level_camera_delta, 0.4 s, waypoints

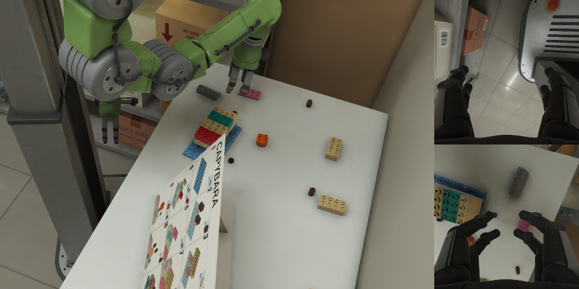R 112 924 933, -14 99 2, 12 0 99, 43, tips 18 -30 147, 18 29 146, -18 20 145, -18 -20 145. L -289 1291 1083, -9 99 12, 8 13 -99, 126, tips 18 74 147, 18 -74 147, -18 -74 147, -18 74 147. Base. Camera 1815, 5 79 61, 100 -6 0

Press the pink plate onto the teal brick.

R527517547500518501501t500500499i500500500m500509501r500491501 L500500500 B500500500
